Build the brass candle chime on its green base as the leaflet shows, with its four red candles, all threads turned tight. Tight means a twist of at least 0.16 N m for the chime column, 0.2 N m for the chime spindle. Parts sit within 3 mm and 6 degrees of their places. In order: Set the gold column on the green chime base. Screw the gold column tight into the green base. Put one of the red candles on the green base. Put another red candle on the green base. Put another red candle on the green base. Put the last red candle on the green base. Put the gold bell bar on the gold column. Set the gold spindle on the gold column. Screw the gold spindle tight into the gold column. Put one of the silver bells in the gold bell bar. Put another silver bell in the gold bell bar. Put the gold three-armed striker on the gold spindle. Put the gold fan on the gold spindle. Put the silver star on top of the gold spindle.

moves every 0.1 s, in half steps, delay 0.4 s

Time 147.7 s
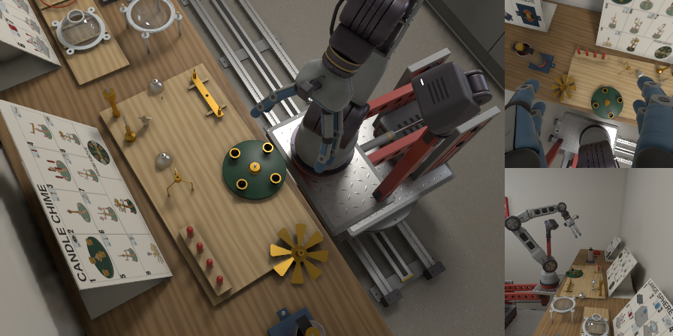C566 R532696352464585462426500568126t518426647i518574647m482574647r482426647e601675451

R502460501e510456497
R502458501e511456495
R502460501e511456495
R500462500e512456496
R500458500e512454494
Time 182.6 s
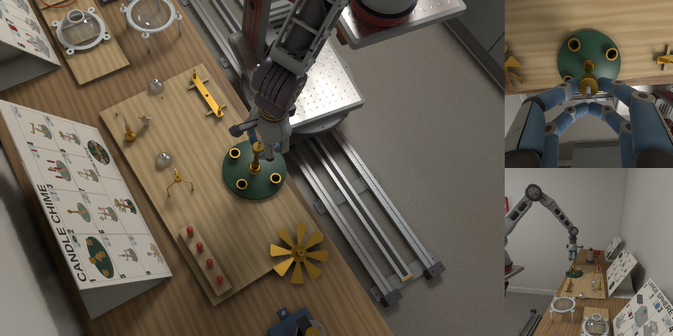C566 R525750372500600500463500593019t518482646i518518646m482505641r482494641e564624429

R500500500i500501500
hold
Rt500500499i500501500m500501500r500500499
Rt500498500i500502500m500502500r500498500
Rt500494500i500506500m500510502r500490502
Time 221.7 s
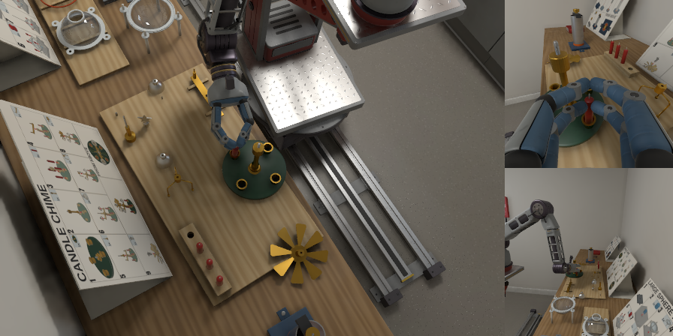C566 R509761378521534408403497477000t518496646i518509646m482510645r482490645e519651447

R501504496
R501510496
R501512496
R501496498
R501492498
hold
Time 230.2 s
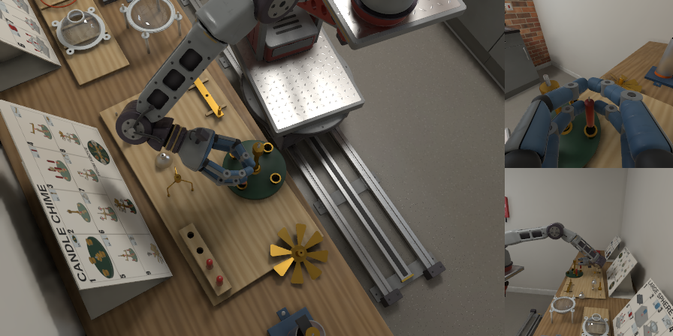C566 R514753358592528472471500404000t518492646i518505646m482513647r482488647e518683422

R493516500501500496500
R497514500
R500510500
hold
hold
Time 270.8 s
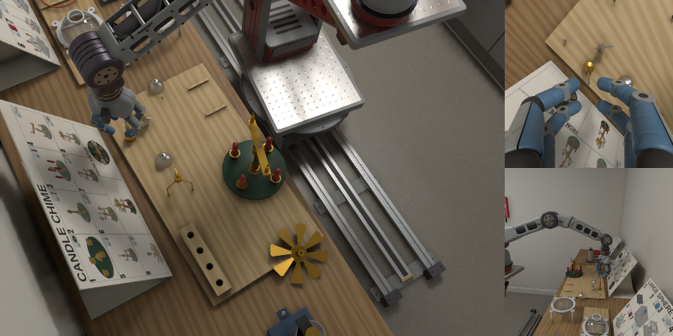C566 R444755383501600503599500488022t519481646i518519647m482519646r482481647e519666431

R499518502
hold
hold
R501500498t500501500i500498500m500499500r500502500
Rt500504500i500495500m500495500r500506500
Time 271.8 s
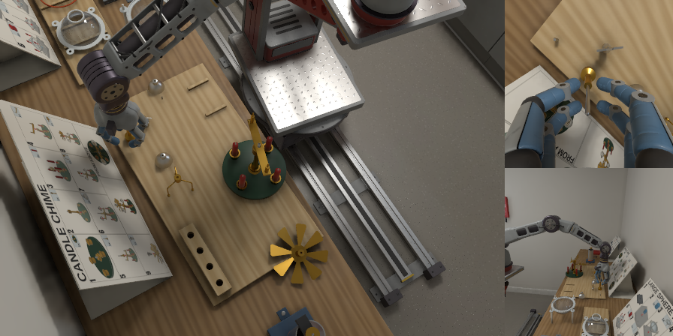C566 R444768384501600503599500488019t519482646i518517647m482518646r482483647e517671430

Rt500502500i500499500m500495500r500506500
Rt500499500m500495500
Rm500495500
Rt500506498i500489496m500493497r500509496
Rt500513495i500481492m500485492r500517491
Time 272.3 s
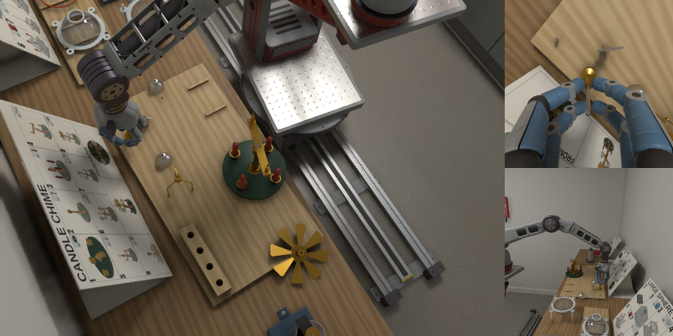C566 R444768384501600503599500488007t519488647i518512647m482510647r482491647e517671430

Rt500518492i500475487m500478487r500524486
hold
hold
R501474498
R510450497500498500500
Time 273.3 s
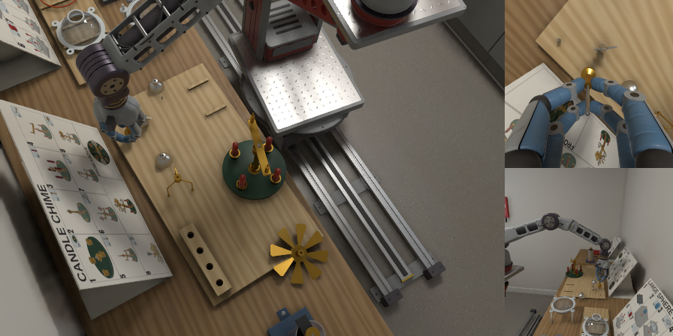C566 R446761383500600503599500489004t519489646i518509647m482506646r482496646e518668430

R620444465498480499500
R620444465501478498500
R622442464501478498500
R620444465500480497500
R618444466498480499500
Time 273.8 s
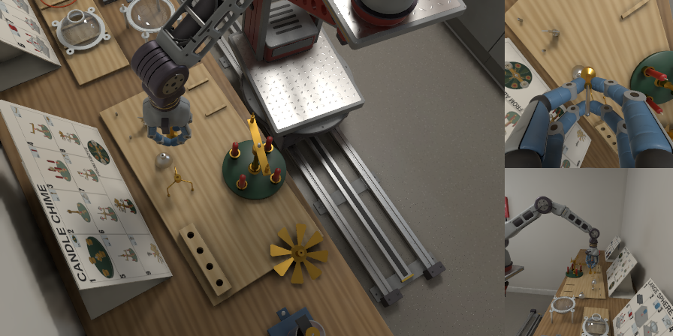C566 R476746375500600501600500507004t519489646i518509647m482506646r482496646e537643429

R612448467498480499500
R604452468500482497500
R578464477501486498500
R552476485501490498500
R525488493
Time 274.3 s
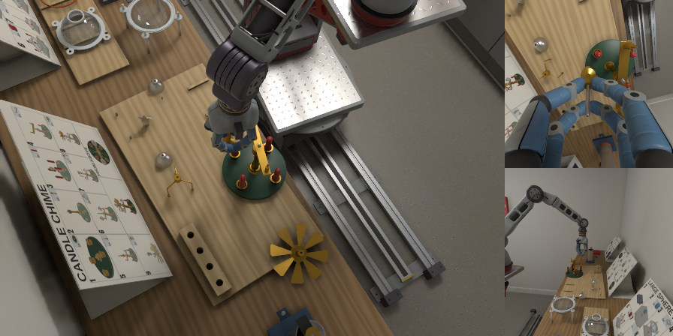C566 R509731365499600501596501526004t519489646i518509647m482506646r482496646e558626430

hold
hold
R500500500
R500500503
R496506519
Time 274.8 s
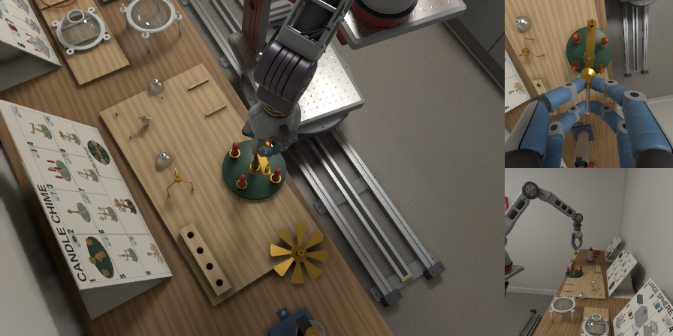C566 R524724361500600501594500535004t519489646i518509647m482506646r482496646e569620432

R493514534499500502500
R493524527
R497528510
R499520502
hold
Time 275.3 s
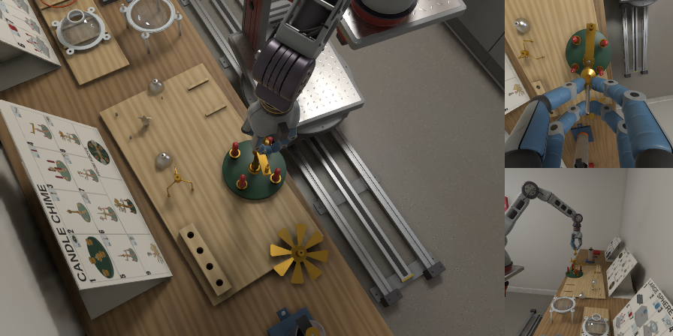C566 R524726364500600501594500535004t519489646i518509647m482506646r482496646e569620433

hold
hold
R500502500
R500506500
R500510500
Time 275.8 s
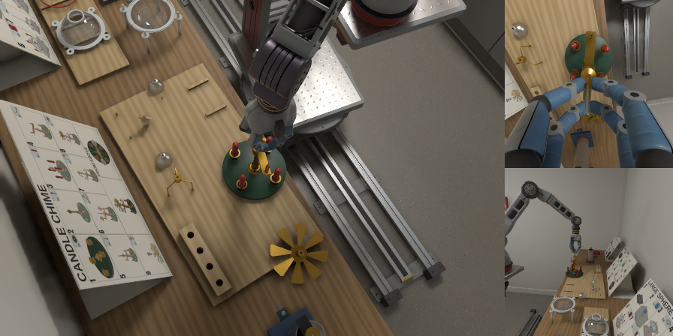C566 R523730366499600500594500535004t519489646i518509647m482506646r482496646e568620434

R500510500
R500510500
R500510500
R500510500
R500510500
R500500500
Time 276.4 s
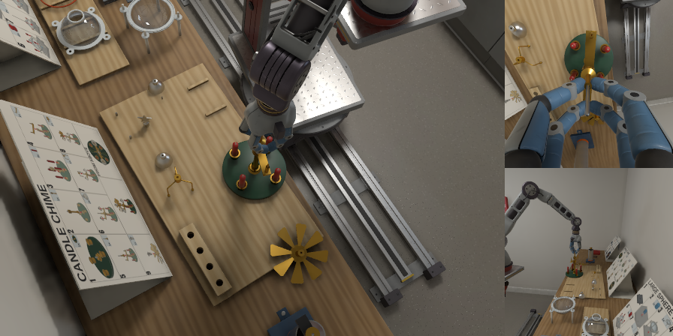C566 R523732366499600500594500535004t519489646i518509647m482506646r482496646e567620433

hold
hold
hold
hold
hold
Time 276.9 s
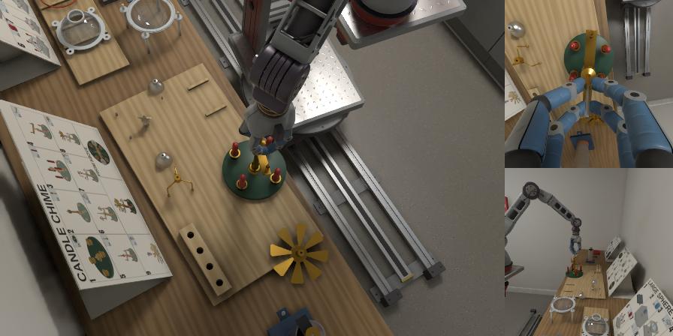C566 R523733366499600501594500535004t518489646i518509646m482506646r482496646e567621432

R494500498500546500500
R487500498500592500500
R484500501500608500500
R485500504500610500500
R485500507500612500500
R486500510498612499500
R489500512498610499500
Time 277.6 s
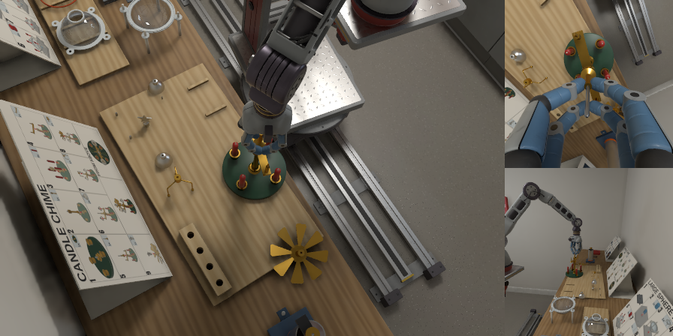C566 R521733366499600501600501492004t518489646i518509646m482506646r482496646e566621432

R492500514500610497500
R494500515501612498500
R498500516500612500500
R503500517500610500500
R506500516498610499500i500477489
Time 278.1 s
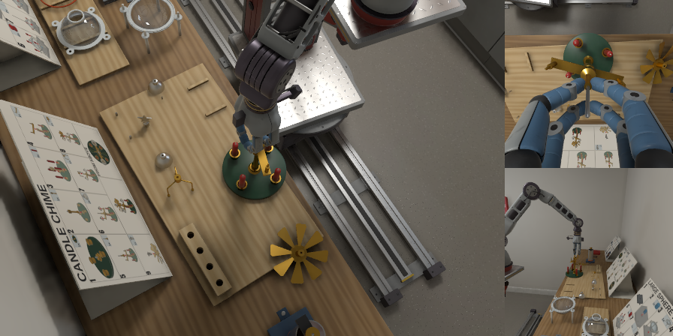C566 R517733368500600500544500410004t518489646i518509646m482506646r482496646e564622433

R508500513498612499500
R512500511500612500500
R514500508501610498500
R515500506500610500500
R516500502500612500500
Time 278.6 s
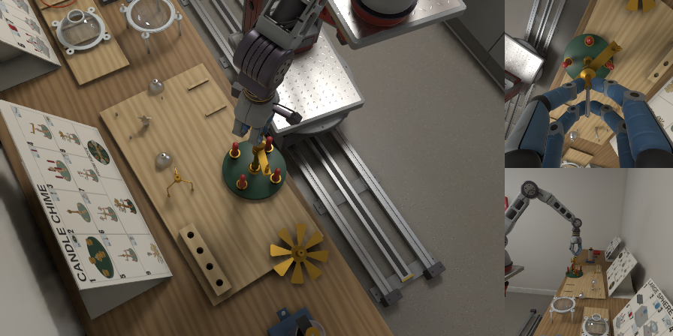C566 R517733373501600499445500416004t518489646i518509647m482506646r482496646e564620436

R516500499500612500500
R515500496498610499500
R516500492498610499500
R513500489500610500500
R512500486500612500500
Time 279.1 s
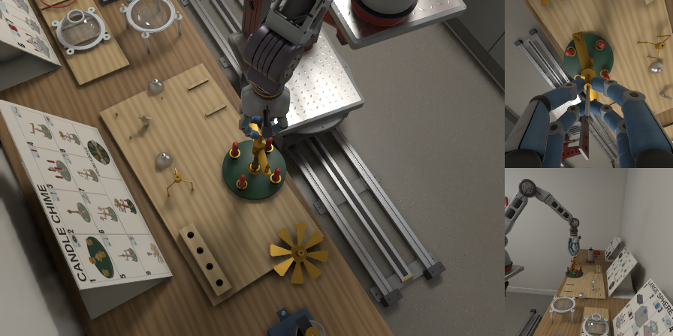C566 R521733375500600499400500506004t518489646i518509647m482506646r482496646e567618438

R509500484500612500500
R504500483500610500500
R503500482500610500500
R499500484498604499500t501513494i499482492m500484492r500517491
R498502489498566499500t500504498i500494497m500494497r500506497
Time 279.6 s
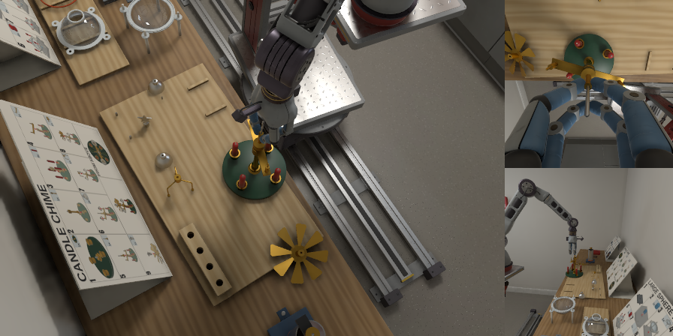C566 R525733373499600499454500589004t518489646i518509647m482506646r482496646e569617437

Rt500499500i500501500m500501500r500499500
R500500500
Rt500499500
Rt500499500i500501500m500501500r500500499
Rt500497500i500503500m500502500r500498500
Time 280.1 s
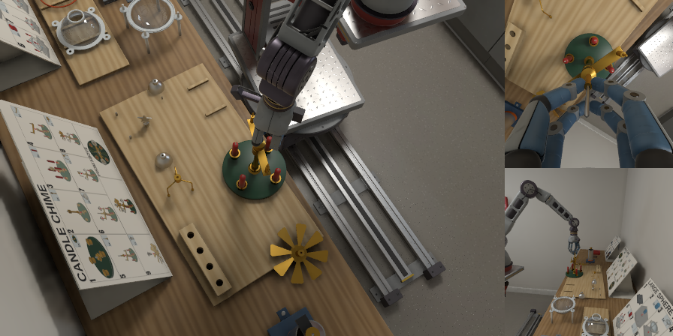C566 R526733369499600500533501595005t518489646i518510647m482507646r482495647e569619435

Rt500493500i500507500m500508500r500492500
Rt500494500r500490500
Rt500497500i500503500
Rt500501500m500503500
Rm500502500
R500500500500494500500
R500500507500454500500
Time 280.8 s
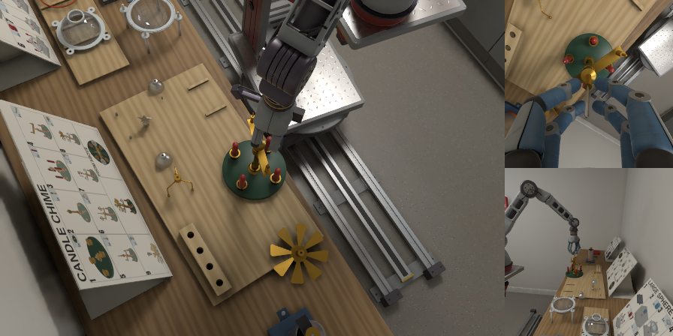C566 R525733369499600500532501595019t518482647i518516647m482513646r482488647e569619435

R500500514500412500500
R498500516502394501500
R497500515502392501500
R492500514500390500500
R488500514500390500500
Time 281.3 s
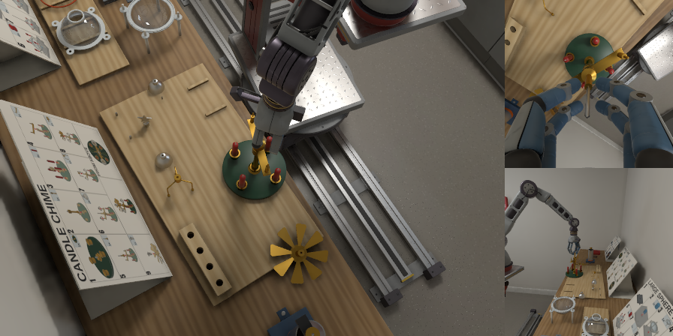C566 R526734370499600499519501598018t518482647i518517647m482517646r482483647e569618435

R486500510499390502500
R485500507499390502500
R485500504500390500500
R484500501500390500500
R484500498500390500500
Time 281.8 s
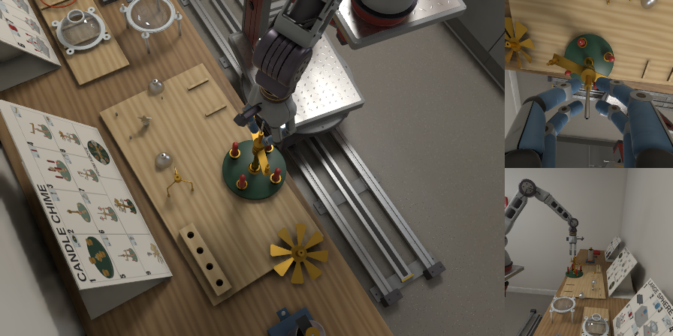C566 R524734374500600499426500568018t518482647i518517647m482517646r482483647e568618437

R483500496502390501500
R485502490500390503500
R489500487499390502500
R492500487500388500500
R493500485500390500500
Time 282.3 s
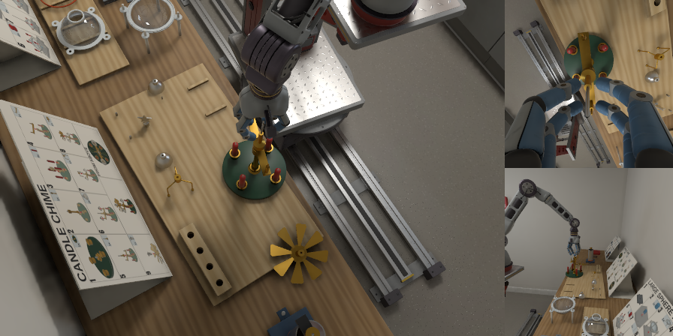C566 R520733375501600499404500471018t518482647i518517647m482517646r482483647e566618437

R497500483500390500500
R500500483502390501500
R504500483500390503500
R509500484499390502500
R511500488500390500500
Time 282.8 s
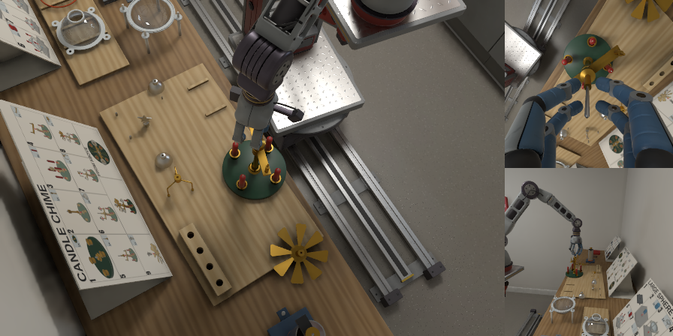C566 R517734371501600500476500403018t518482647i518517647m482517646r482483647e564621435

R513502489500390500500
R516500492500390500500
R516500494500390500500
R516500499500390500500
R515500503499390502500
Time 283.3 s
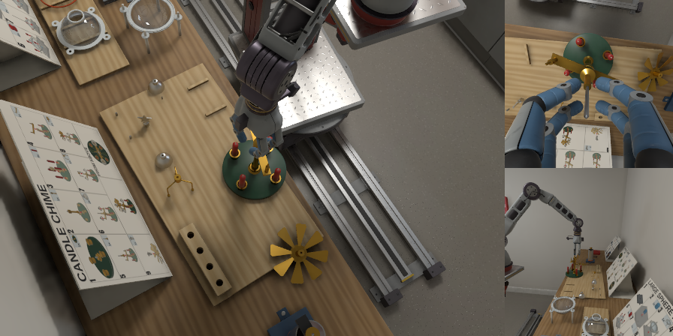C566 R518734367500600501571501430018t518482647i518517647m482517646r482483647e564622432

R517500507499390502500
R514498508502398501500
R509500504502436501500
R503500502500476500500
hold
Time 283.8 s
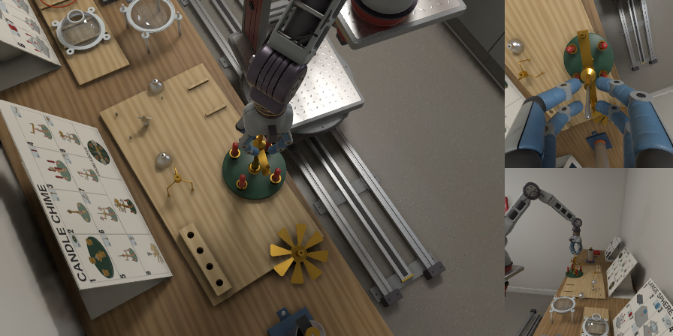C566 R522734366499600500597500525018t518482647i518517647m482517646r482483647e567621432

hold
R498498499
R496498499500502497500t500502500i500497499m500499500r500502500
Rt500505500i500494499m500495500r500505500
hold
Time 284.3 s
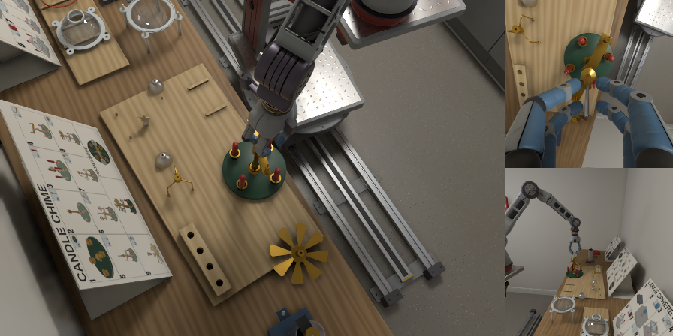C566 R524733367499600500573501569018t518482647i518517647m482517646r482483647e568620433

Rt500505500i500495500m500495500r500505500
Rt500505500i500496500m500495500r500505500
Rt500505500i500501500m500495500r500505500
Rt501500500m500495500r500505500
R500500500m500495500r500505500
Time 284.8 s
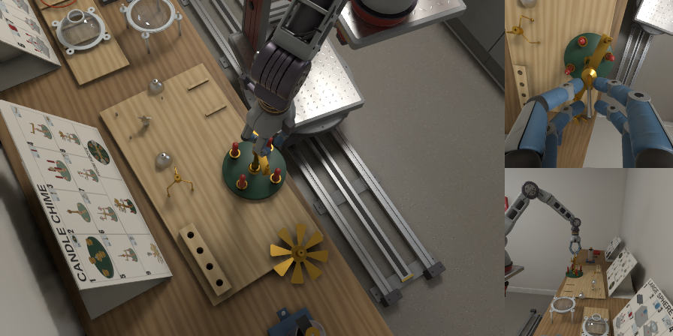C566 R524733367500600500573500568010t518486647i518513646m482514647r482487647e567620433

Rt500504498i500495498m500497498r500503498
Rt500511495i500486494m500489494r500511494
Rt500517492i500479490m500482489r500519489
Rt500518492i500477489m500479489r500521489
R500498500500508500500t500517492m500480489r500520489
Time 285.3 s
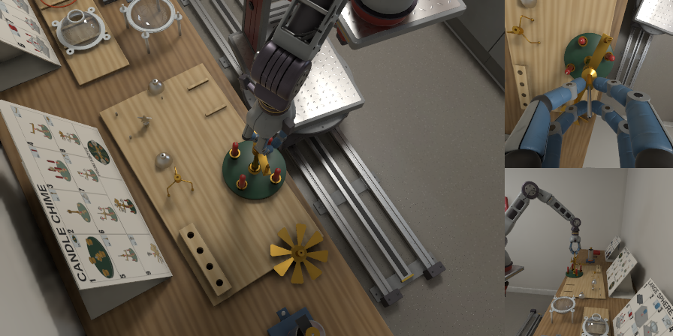C566 R524733367500600500573500568009t519489647i518514647m482508647r482493647e567620433

R495498497500546500500
R490500493500586500500
R485500494500606500500
R483498496500610500500
R483498500500610500500
R483500503500610500500
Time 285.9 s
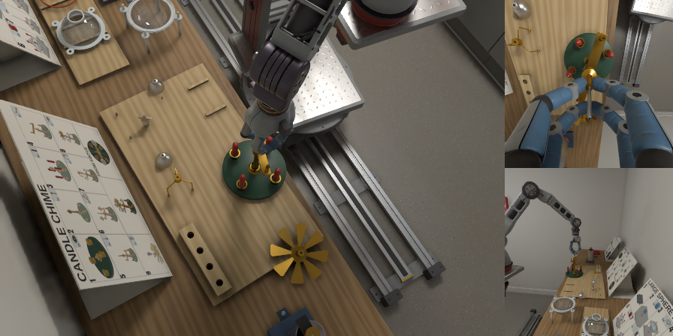C566 R523733367500600500587500549004t518491646i518511646m482506645r482495645e567620433

R485500507498610499500
R487498508498610499500
R487498511500612500500
R491500513501612498500
R495498514500610500500
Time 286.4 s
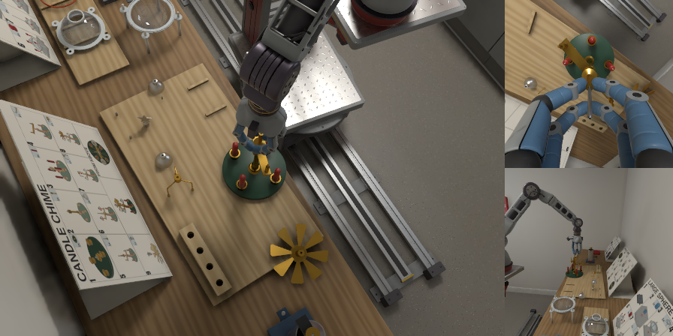C566 R519733367500600500587500451004t518491646i518511646m482506645r482495645e565622432

R497498515500610500500
R500498514500610500500
R502498514498612499500
R505498513500612500500
R509498511500610500500
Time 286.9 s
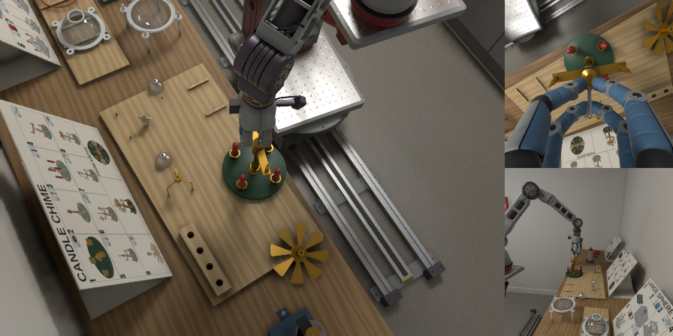C566 R517733371500600500503500400004t518491647i518511646m482506645r482495645e564621434

R511498508500610500500
R513498506500610500500
R512498504500610500500
R514498500500612500500
R514498498500612500500
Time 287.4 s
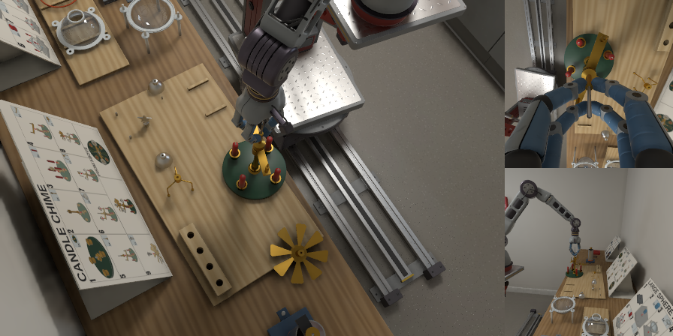C566 R519733374500600500415500447004t518491647i518511646m482506645r482495645e565619436

R513500495500610500500
R511498491500610500500
R510498490500612500500
R506500487500612500500
R505500486500610500500
